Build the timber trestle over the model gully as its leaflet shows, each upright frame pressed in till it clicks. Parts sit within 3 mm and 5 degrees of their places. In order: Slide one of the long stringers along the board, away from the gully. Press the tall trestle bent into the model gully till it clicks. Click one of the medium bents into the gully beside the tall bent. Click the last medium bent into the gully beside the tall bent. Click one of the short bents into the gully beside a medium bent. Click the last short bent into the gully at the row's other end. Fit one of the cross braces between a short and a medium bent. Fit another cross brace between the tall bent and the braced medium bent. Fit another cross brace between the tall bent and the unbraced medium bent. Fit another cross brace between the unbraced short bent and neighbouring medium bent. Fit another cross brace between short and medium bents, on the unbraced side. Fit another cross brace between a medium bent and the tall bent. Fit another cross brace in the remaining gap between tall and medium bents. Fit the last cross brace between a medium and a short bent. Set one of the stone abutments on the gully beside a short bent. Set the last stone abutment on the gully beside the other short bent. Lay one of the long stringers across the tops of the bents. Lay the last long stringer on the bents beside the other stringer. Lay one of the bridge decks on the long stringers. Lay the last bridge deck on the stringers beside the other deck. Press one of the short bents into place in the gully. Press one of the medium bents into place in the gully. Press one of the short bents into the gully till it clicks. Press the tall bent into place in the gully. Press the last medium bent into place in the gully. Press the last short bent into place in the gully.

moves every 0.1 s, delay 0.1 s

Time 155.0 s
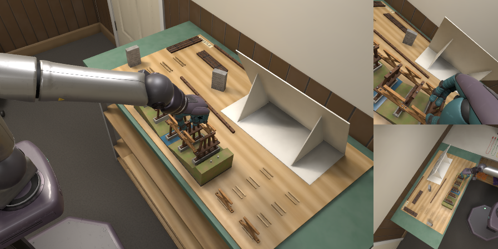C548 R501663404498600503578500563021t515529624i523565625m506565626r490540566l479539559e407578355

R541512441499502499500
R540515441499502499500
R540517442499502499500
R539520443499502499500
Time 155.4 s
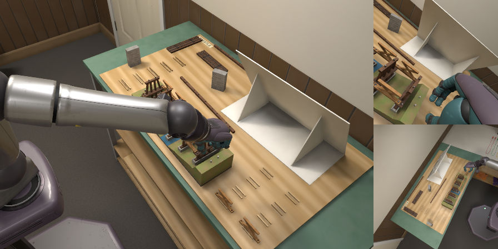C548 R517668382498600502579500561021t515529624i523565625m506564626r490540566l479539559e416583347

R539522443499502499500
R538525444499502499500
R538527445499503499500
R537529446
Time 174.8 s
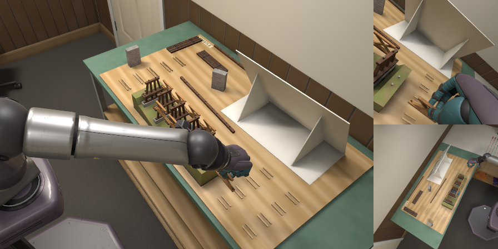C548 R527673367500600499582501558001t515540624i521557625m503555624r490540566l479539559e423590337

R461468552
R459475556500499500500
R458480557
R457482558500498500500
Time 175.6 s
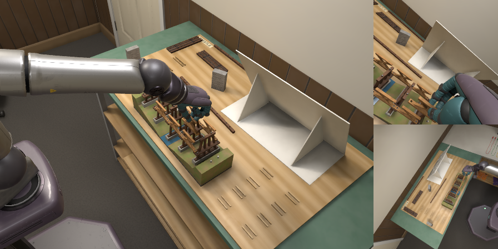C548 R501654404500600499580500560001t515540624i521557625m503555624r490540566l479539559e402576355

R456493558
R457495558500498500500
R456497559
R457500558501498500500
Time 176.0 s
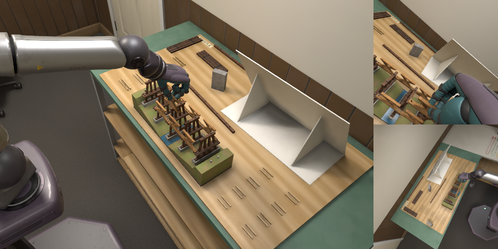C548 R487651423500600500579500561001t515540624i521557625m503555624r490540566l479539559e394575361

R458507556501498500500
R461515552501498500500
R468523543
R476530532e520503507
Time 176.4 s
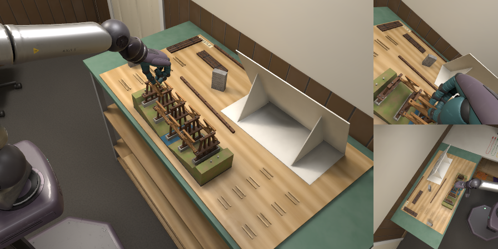C548 R474653442500600500578500563001t515540624i521557625m503555624r490540566l479539559e393574365

R484536521
R489538513
R493536507
R496531503
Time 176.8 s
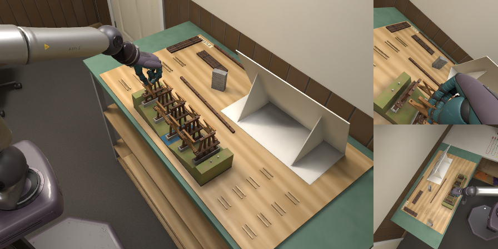C548 R468664451500600500577500563001t515540624i521557625m503555624r490540566l479539559e400575367

R498520500
R499510499
hold
hold
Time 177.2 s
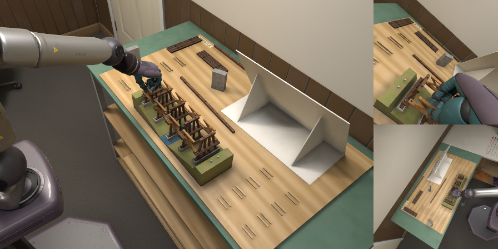C548 R467672452500600501577500563001t515540624i521557625m503555624r490540566l479539559e403576369

hold
hold
hold
R501499498
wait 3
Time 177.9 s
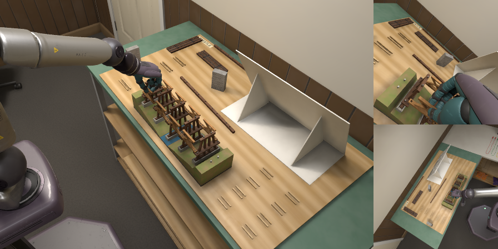C548 R467672452500600501577500563001t515540624i521557625m503555624r490540566l479539559e404576369

hold
R500501499
R500503499
R500505499501499500500
R499505499
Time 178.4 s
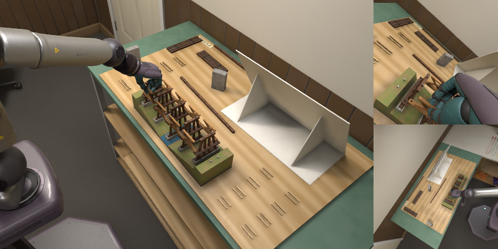C548 R468673452500600501577500564001t515540624i521557625m503555624r490540566l479539559e404576369

R499505498
R499505498
R500505498501500501500
R501504498502500502500
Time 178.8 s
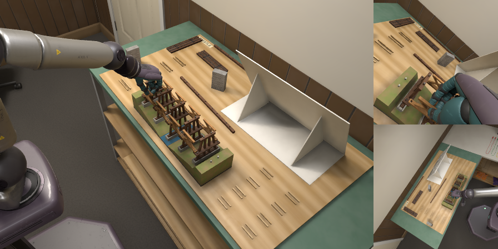C548 R467675452500600501577499564001t515540624i521557625m503555624r490540566l479539559e405577370

R501504497503500502500
R501504497503500502500
hold
hold
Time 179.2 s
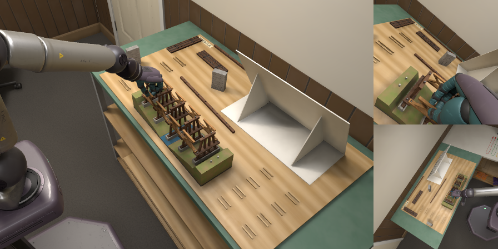C548 R468676452497600504577499564001t515540624i521557625m503555624r490540566l479539559e406577369

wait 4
R499499499
hold
hold
R499500499t499501500i500497499m501498499
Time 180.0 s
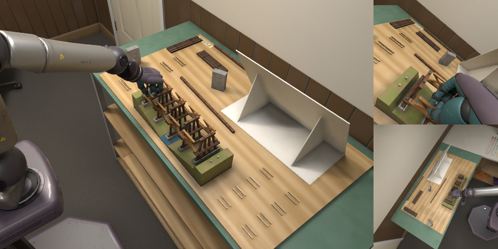C548 R468677452497600505577499564001t515540624i521557625m503555624r490540566l479539559e407577369

Rt499500500i500499500m500499500
Rt500498500i500502500m499502500
R499498499t500497499i499505500m499505500
R499488500t500491500i500509500m500510501
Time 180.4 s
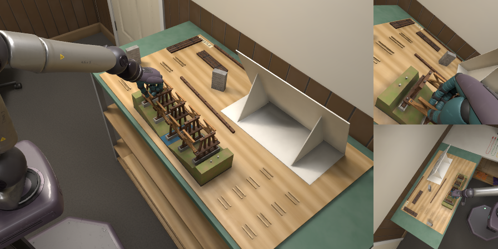C548 R468677452497600505577499564005t515537625i521558626m503556624r490540566l479539559e407577369

R498477504t500492500i501506500m502508501
R495467514i502503500m502503501
R491465526500501500500m502500501
R486474543499502500500i501500500m502500500
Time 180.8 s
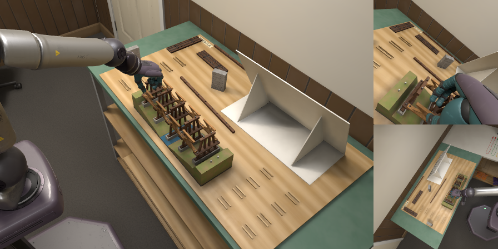C548 R467670454497600505577499564020t515529625i522565625m505565625r490540566l479539559e404576368

R482487555i501500500
R479500563499503499500e523512537
R478509566499503499500
R478513567499503499500
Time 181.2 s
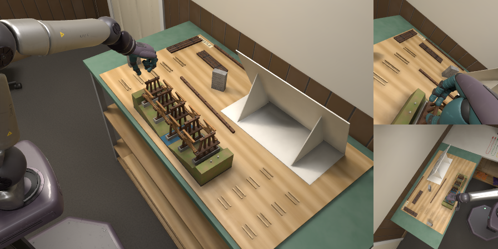C548 R462666472497600503578500562021t515529625i524565625m506565625r490540566l479539559e408578375

R478515567499502499500
R478515567499502499500
R478516567499502499500
R478516567500503499500
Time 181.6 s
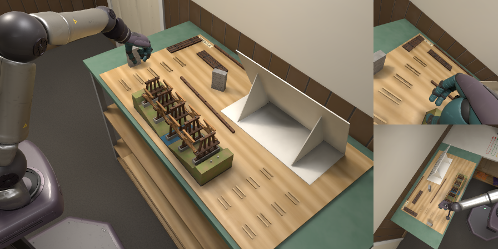C548 R455671494498600502580501560021t515529625i524565625m506565625r490540566l479539559e415585392

R478516567500503499500
R477516566e501539559
R478516566499502499500e498544560
R478516565499502499500e493549560
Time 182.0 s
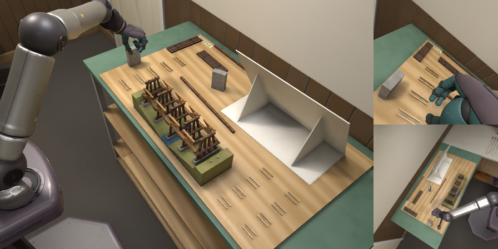C548 R448676517498600501582501558021t515529625i524565625m506565625r490540566l479539559e417595411

R479516562499502499500e487553558
R483517550500502499500e486548547
R488517535e488538535
R493512519501501499500e493524521
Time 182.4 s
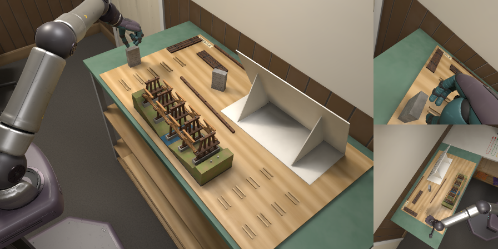C548 R442682536499600499583501556021t515529625i524565625m506565625r490540566l479539559e414611430

hold
hold
hold
hold
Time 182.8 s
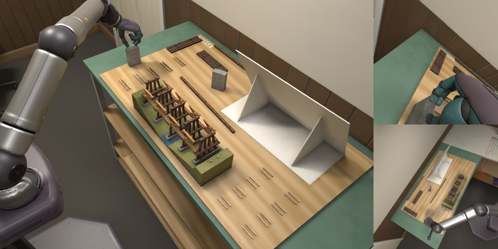C548 R441684540500600500583500555021t515529625i524565625m506565625r490540566l479539559e412617434

R500499499t500494500i500506500m500506501
Rt500482500i500518500m500518501
Rt500476500i500524500m500523500
hold
hold
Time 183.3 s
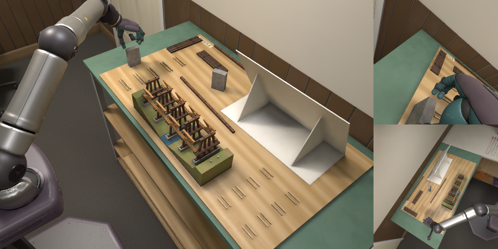C548 R441684540500600500583500555061t515509625i524585626m506585626r490540566l479539559e412617434

hold
R500500498m500501500
R500507498
R500514498
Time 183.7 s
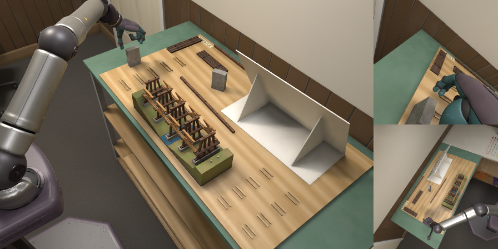C548 R441685540500600500583500555071t515503625i524590625m506589625r490540566l479539559e412617434

R499519499
R499518499
R499513499
hold
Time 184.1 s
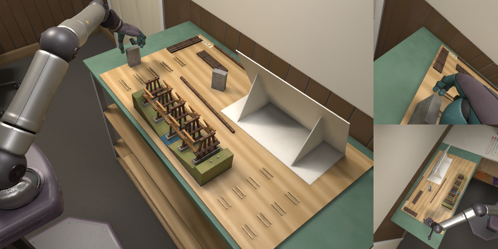C548 R441690540500600500583500555071t515503625i524590625m506590625r490540566l479539559e413618435

R500501498
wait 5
R500498498
hold
hold
hold
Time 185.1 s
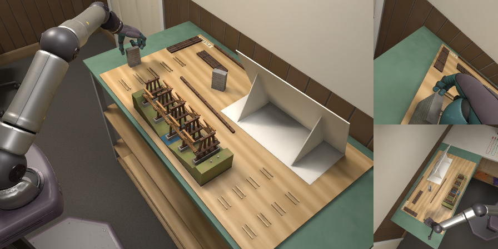C548 R441691540500600500583500555071t515503625i524590625m506590625r490540566l479539559e413619435

R500499499t501507500i497494500m498495500
Rt502509500
Rt501508500i498493500m498495500
Rt501504500i500493500m499495500
Ri500494500m500495500
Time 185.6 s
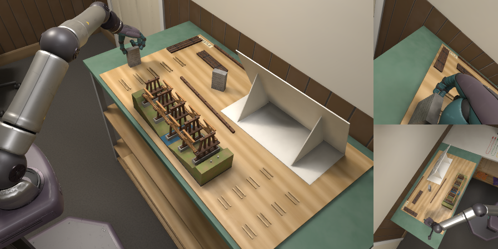C548 R441691540500600500583500555058t516511625i521584626m504585625r490540566l479539559e413619435

Ri500495500m500495500
Rt500503500i500493500
Rt500504500m500495500
Rt500505499i500494499
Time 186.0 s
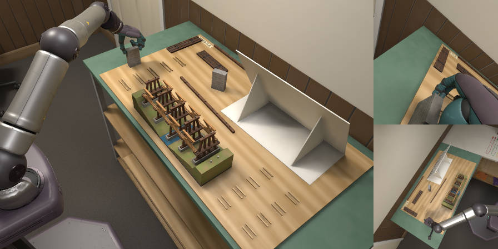C548 R441691540500600500583500555053t516511625i521579626m504579625r490540566l479539559e413619435

Rt500506499i500495499m500495499
Rt500508499i499496499m500495499
Rt500511499
hold
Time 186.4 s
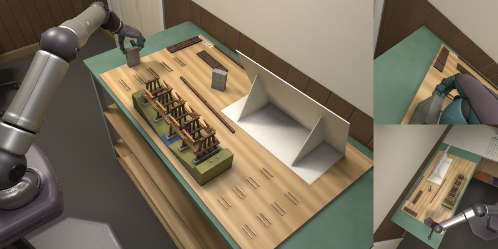C548 R441691540500600500583500555052t516510624i521577625m504577625r490540566l479539559e413619435

hold
R500489499
R500481499
R500473499
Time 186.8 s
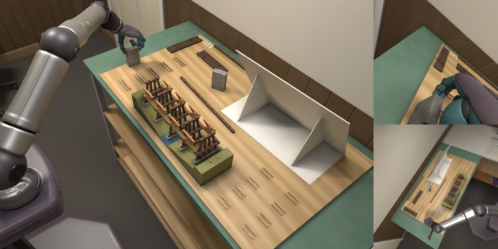C548 R441690540500600500583500555052t516511624i520578625m504578626r490540566l479539559e413619435

R500474498
R499481498
hold
hold
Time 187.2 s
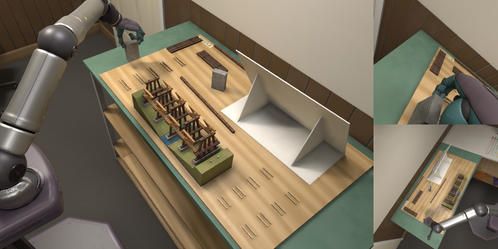C548 R441683540500600500583500555052t516511624i520578625m504578626r490540566l479539559e412616434

R500497499
hold
hold
R503495491
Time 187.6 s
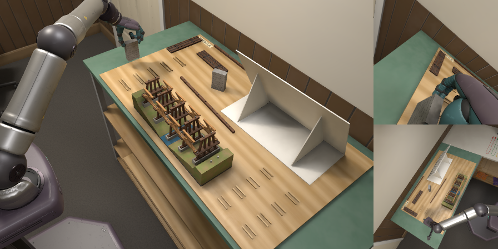C548 R441683540500600500583500555052t516511624i520578625m504578626r490540566l479539559e412616434

R506491481
R512487467
R515485454500500499500
R519484445500499499500e513460456
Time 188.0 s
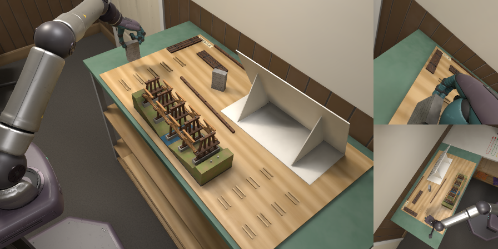C548 R443680534500600500583500555052t516511624i520578625m504578626r490540566l479539559e413611430

R520483440
R521483439499499500500
R521482438499499500500
R521483438
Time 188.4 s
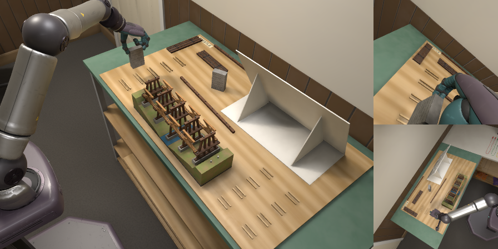C548 R450675515501600500583499556052t516511624i520578625m504578626r490540566l479539559e416598415

R521483438499499500500
R521483438499499500500
R521483439
R521485441499499500500e492479455
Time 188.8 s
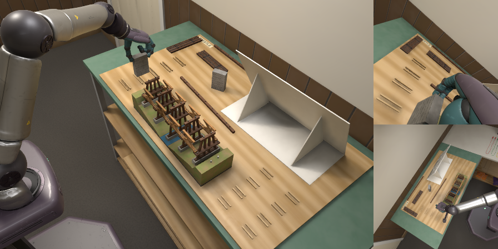C548 R457670495501600499582500557052t516511624i520578625m504578626r490540566l479539559e415588399

R519488445499499500500e491483460
R515496457e494489471
R510503470
R505505484
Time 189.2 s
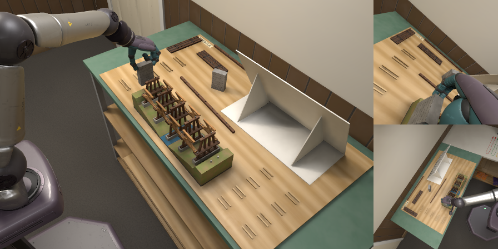C548 R463667479501600499581500558052t516511624i520578625m504578626r490540566l479539559e412581385

hold
hold
R500499498
R500499498
hold
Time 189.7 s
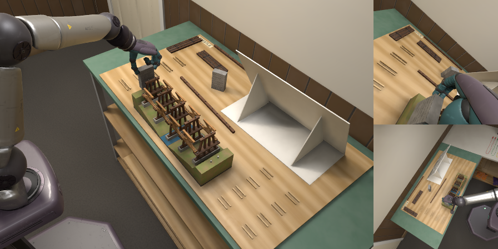C548 R463668476501600498581500558052t516511624i520578625m504578626r490540566l479539559e411581383

hold
R500501499
R501503499499499500500
R501505499
R500505499
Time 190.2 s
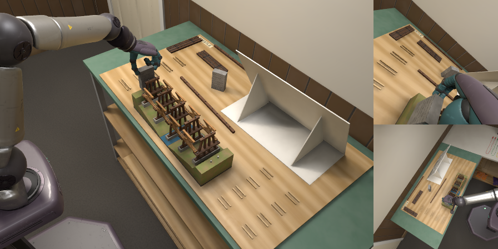C548 R464669476501600498581500558052t516511624i520578625m504578626r490540566l479539559e412581383

R500505499
R499505499
R500506498
R499507498
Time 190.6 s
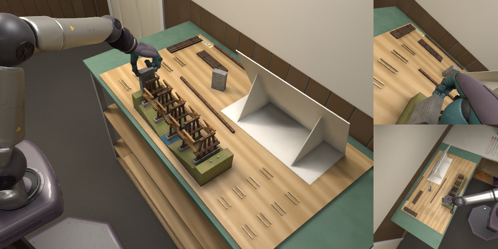C548 R464671476501600497581501559052t516511624i520578625m504578626r490540566l479539559e413581384

hold
hold
R500500499
hold
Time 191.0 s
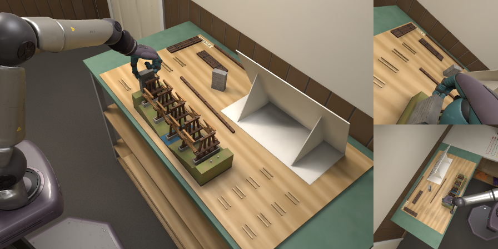C548 R464673476501600497581501559052t516511624i520578625m504578626r490540566l479539559e413582385

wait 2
Rt499501500i501500500m500500499
Rt501500500i500499500m500499500
Rt500498500i500502500m500502500
R500497498t500496500i499504500m500504500
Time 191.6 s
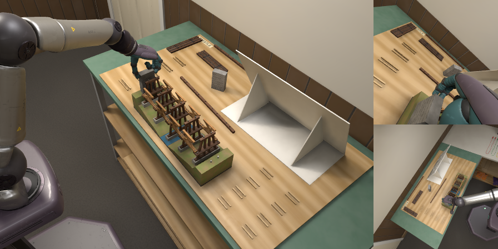C548 R464673476501600497581501559054t516510624i521579625m504579625r490540566l479539559e413582385

R500488498t499492500i500510500m500512500
R500479498t499494500i502509500m501510500
R500472499t499498500m502506500
R499472499i502502500
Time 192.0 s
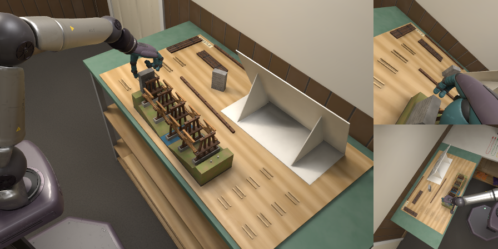C548 R464670476501600497581501559070t516503624i521588625m504589626r490540566l479539559e412581384

R499480499
Ri501500500
Ri501500500
R500498499
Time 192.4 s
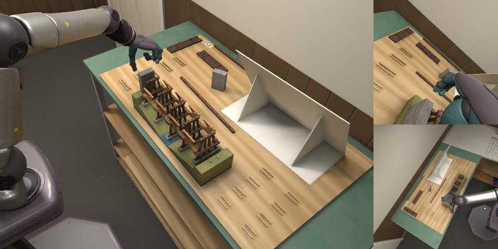C548 R464663476501600497581501559071t515504624i523589625m506590626r490540566l479539559e410580382

hold
hold
B503502500
B510509500
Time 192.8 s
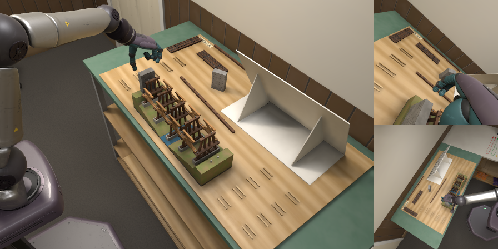C548 R464663476501600497581501559071t515504624i524589625m506590626r490540566l479539559e410580382

B520518500
B529527500
R500501502500500500500 B537534500
B542539500
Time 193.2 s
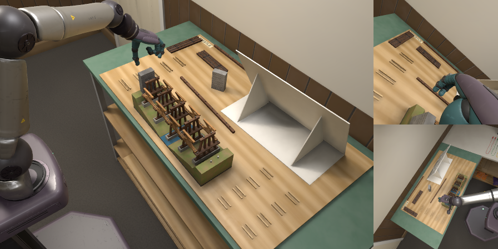C548 R466663486501600498581501559071t515504624i524589625m506590626r490540566l479539559e413580392

B545542501
B545542501
B542539500
B537534500
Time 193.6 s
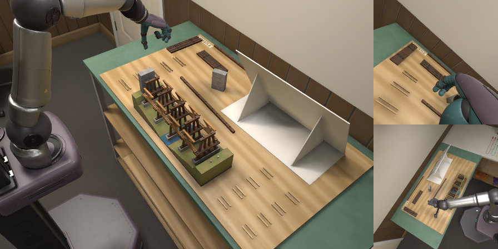C548 R471663512501600498581501559071t515504624i524589625m506590626r490540566l479539559e418580418

B529527500
B520519500
B511509500
hold
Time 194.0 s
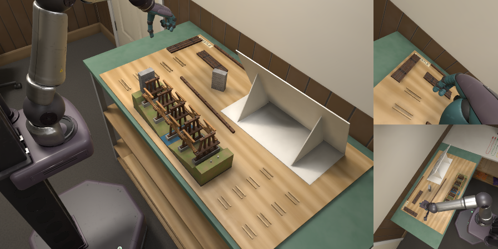C548 R475663530501600497581501559071t515504624i524589625m506590626r490540566l479539559e422580435

hold
hold
hold
hold
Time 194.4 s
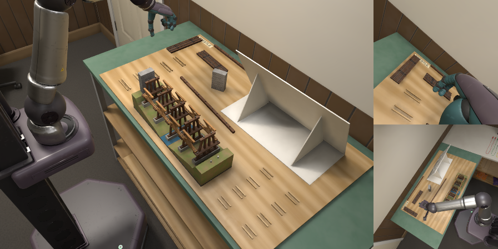C548 R476663530501600498581500559071t515504624i524589625m506590626r490540566l479539559e422580436

hold
hold
R506500495500504500500
R515501490500508500500
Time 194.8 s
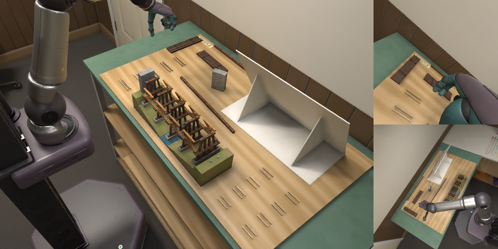C548 R476663530501600498581501559071t515504624i524589625m506590626r490540566l479539559e422580436

R528506483500515500500
R539510477501521500500
R547514472501526499500
R552516470501529499500
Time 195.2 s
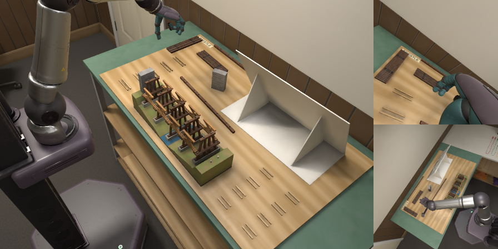C548 R485666525500600498590501544071t515504624i524589625m506590626r490540566l479539559e423581437

R554517468500530499500
R555517468500531500500
R555517467500531500500
R555517468501531499500e526519516
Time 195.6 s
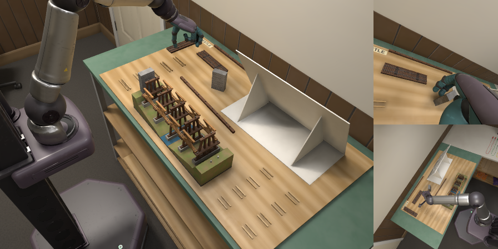C548 R502671516500600498599501511071t515504624i524589625m506590626r490540566l479539559e428584442

R555517468501531499500
R555517467500531499500
R553518468500530500500
R550518470500529500500
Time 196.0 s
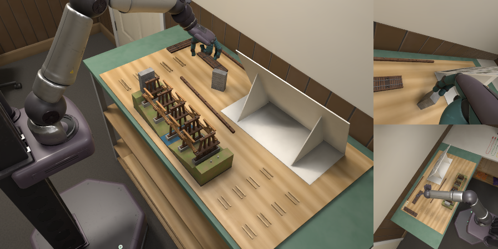C548 R520677505499600499597500477071t515504624i524589625m506590626r490540566l479539559e437590447

R539518476501523499500
R527517483500515499500
R515512490500508499500
hold
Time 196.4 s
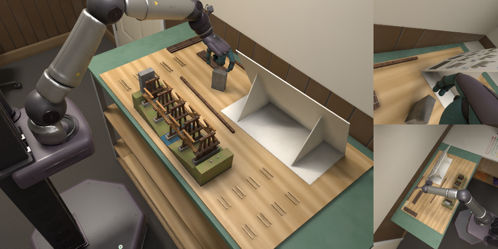C548 R532682498499600500589500455071t515504624i524589625m506590626r490540566l479539559e445599452

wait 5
R499500499
hold
hold
hold
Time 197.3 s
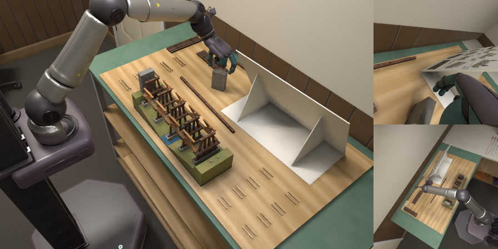C548 R534684497500600499588500452071t515504624i524589625m506590626r490540566l479539559e446600453

R499507499
R498514499501499500500
R498519499
R499518499
R499512499
